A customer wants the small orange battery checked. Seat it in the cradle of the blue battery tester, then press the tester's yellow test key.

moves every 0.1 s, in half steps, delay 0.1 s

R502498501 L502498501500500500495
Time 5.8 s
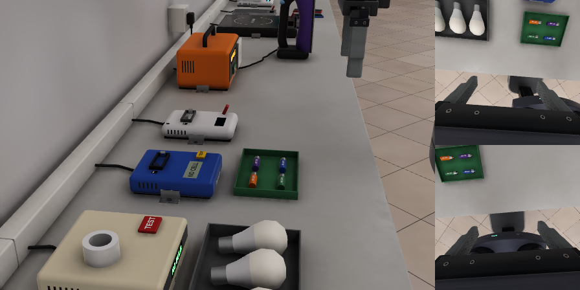C525 R569560524500600500515500599110e636499565 L547561445500600500514500599110e623502428

L496506507500508500500
L487518516500518500487
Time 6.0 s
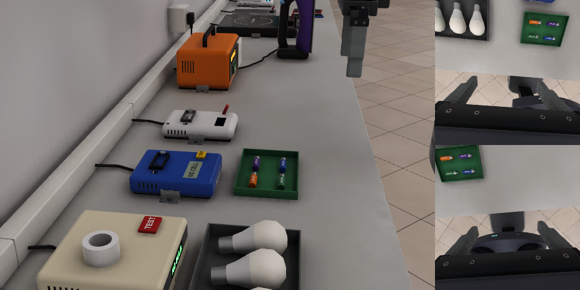C525 R569560524500600500515500599110e636499564 L546561445500600500516500599110e623502428

L478530525500530500500
L472536528500536500480
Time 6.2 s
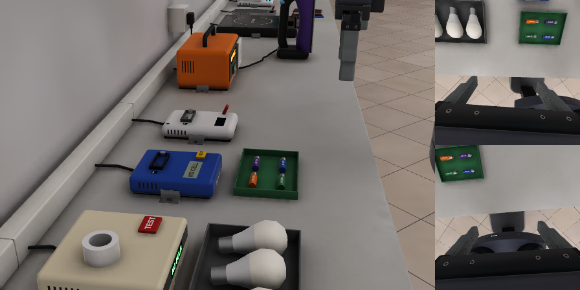C525 R569560524500600500515500599110e635499564 L544564447500600500526500597098e620502429

R504500502 L471540530500538500500
L468540531499538502493
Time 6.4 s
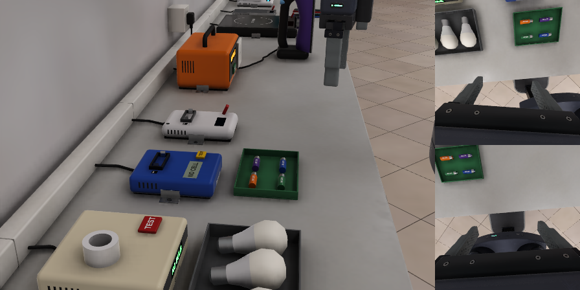C525 R569560524500600500515500599110e636499564 L540569450501600500539500592090e616503430

L468540531499540502500
L471540530500540500493
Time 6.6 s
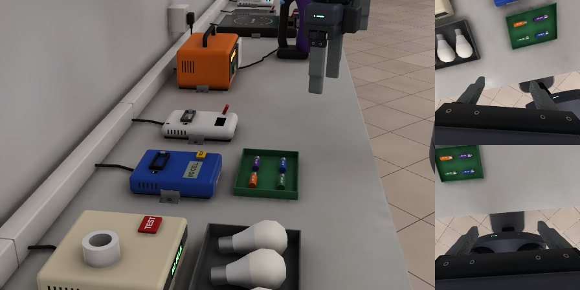C525 R569561524500600500515500599110e636499565 L537573453500600499551500586083e612504431

L468540531502540501500
L468540531502540501492
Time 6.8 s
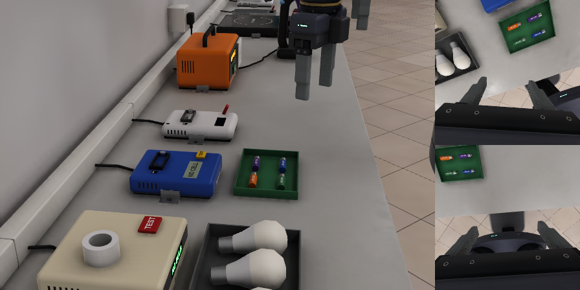C525 R569561524500600500515500599110e636499565 L534577456500600500563500578076e607506433

L468540531500540500500
L470540532499540502493
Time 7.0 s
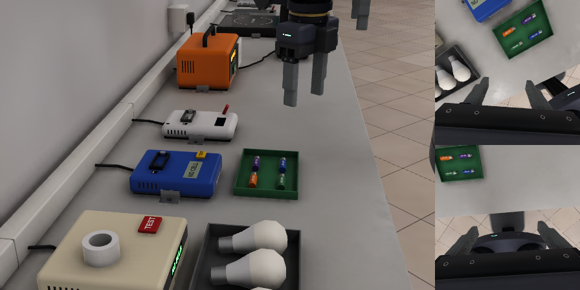C525 R569560524500600500515500599110e636499565 L530582460501600500574500568068e602507434

L471540530499538502500
L471540530502538501493
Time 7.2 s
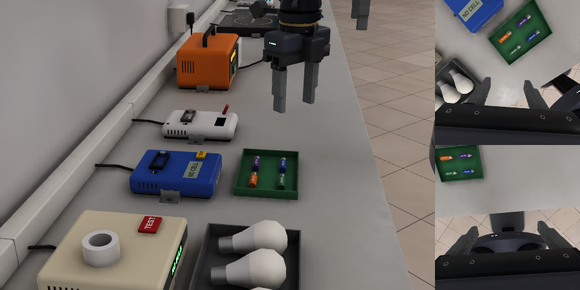C525 R569561524500600500515500599110e636499565 L527586463500600500582500557061e598509435

L469540529502538501500
L470542528500540500493
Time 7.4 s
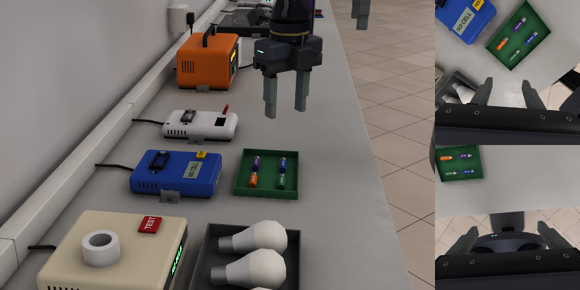C525 R569560524500600500515500599110e636499565 L524590466500600500589500545054e594512436

L473544527499540502500
L476544526499538502493
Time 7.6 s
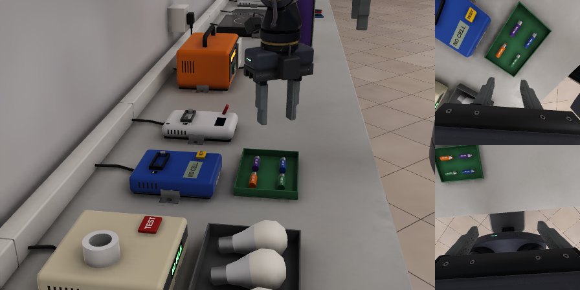C525 R569561524500600500515500599110e636499565 L520595468501600500595500532047e589514438

L477548524502538501500
L479550523500540500492
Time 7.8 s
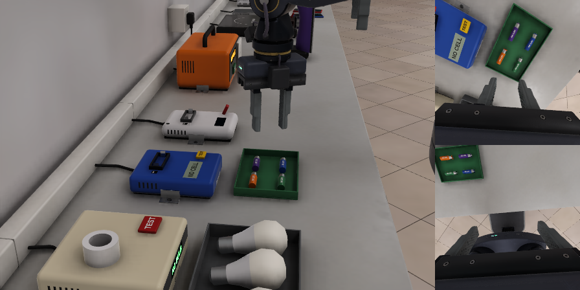C525 R569560524500600500515500599110e636499565 L518600471500600500598500519040e585517439

L481554520500540500500
L484556519499540502496
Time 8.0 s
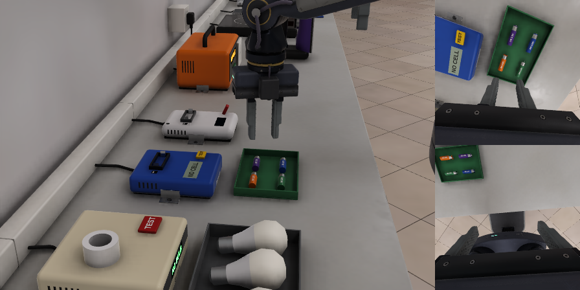C525 R569561524500600500515500599110e636499565 L516606473501600500600499504032e581520440

L486552513501534503500
L493544510502530501500
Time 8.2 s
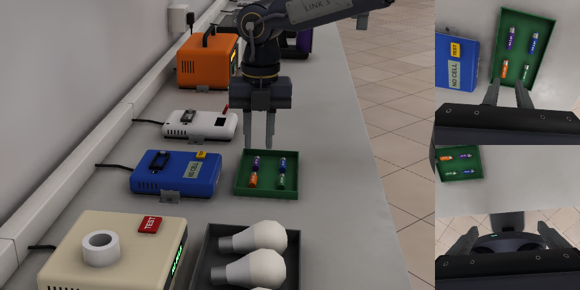C525 R569561524500600500515500599110e636499565 L514611475500600500600500491028e578523440

L495526504500518500500
L499510502500508500500
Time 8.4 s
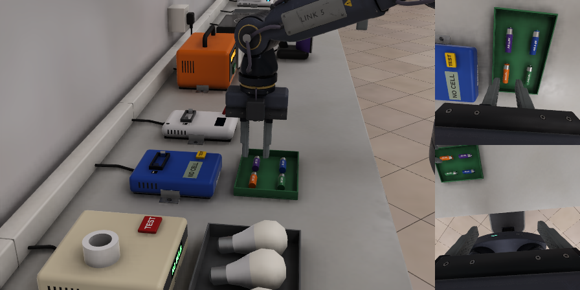C525 R569561524500600500515500599110e636499565 L513615475500600500599500483028e577525440

hold
hold
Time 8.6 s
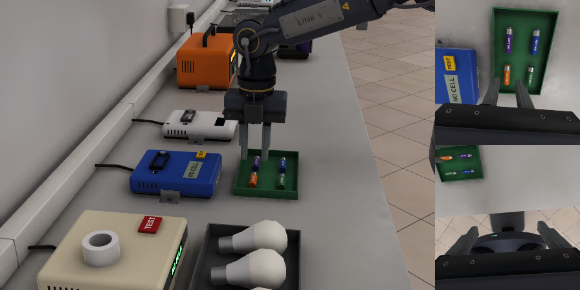C525 R569560524500600500515500599110e636499565 L513615475500600500598500482028e576525440

L502498501
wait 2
L504496502
hold
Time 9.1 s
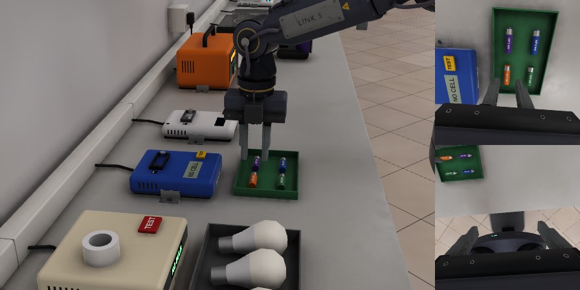C525 R569560524500600500515500599110e636499565 L513615475500600500598500483028e576525440

hold
hold
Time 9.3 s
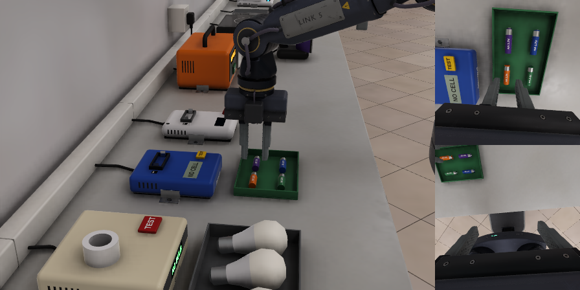C525 R569560524500600500515500599110e636499565 L513615475500600500598500483028e577525440

L501522498499498502500
L501542498499494502500
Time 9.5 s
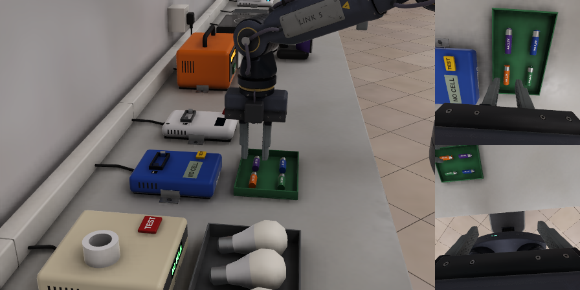C525 R569560524500600500515500599110e636499565 L513615475500600500598500483028e576525441

L502550496
L501540498
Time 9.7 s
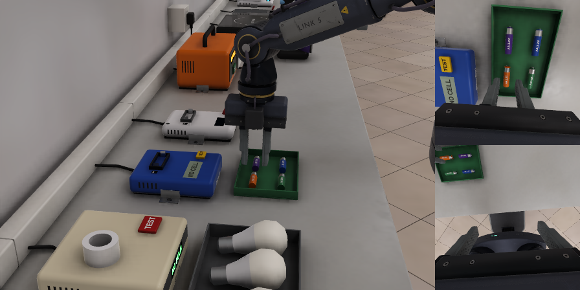C525 R569561524500600500515500599110e636499565 L513620475500600500599500485028e575527441

L503534499
L502526501
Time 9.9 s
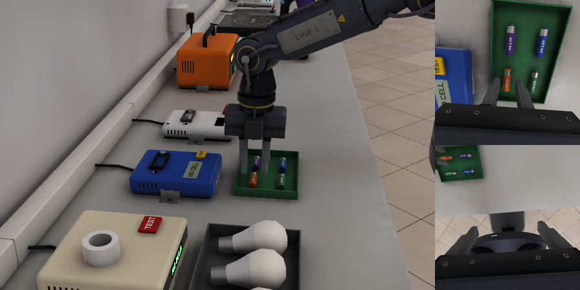C525 R569561524500600500515500599110e636499565 L513624475500600500599500485028e573529441

L502514501
hold
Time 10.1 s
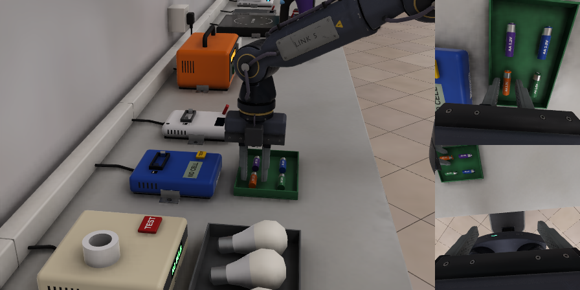C525 R569560524500600500515500599110e636499565 L513627475500600500599500485028e573530441

hold
L502498501500498500472
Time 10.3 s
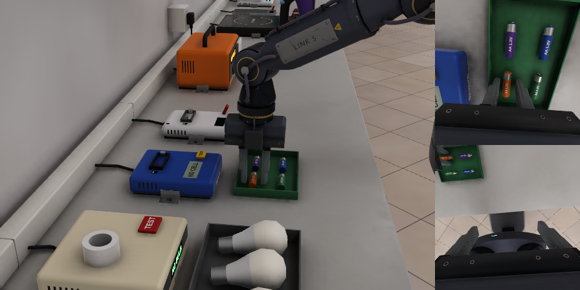C525 R569560524500600500515500599110e636499565 L513627475500600500599500485028e573530441

hold
L502498501500500500500
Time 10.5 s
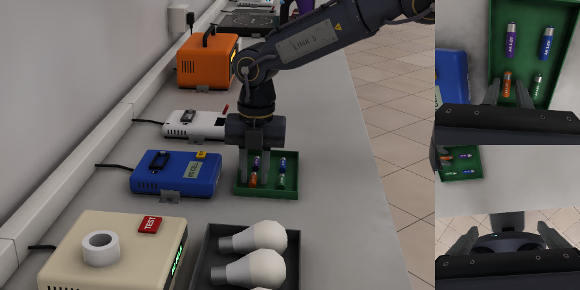C525 R569560524500600500515500599110e636499565 L513627475500600500599500486026e573530441

hold
hold
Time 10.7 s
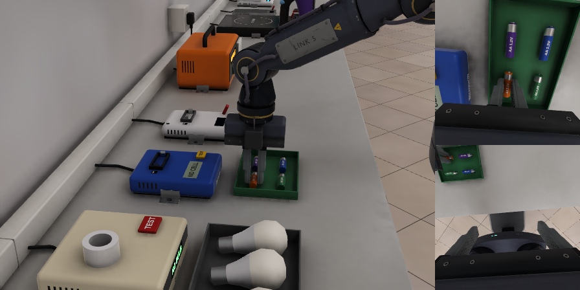C525 R569560524500600500515500599110e636499565 L513627475500600500599500486013e573530441

hold
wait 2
L498466499
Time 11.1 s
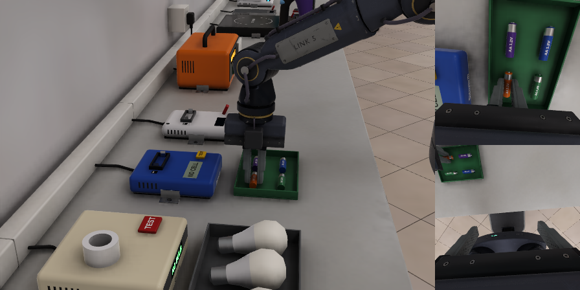C525 R569561524500600500515500599110e636499565 L513627475500600500599500486013e573530441

L493434501501500503500
L480408503500500504500
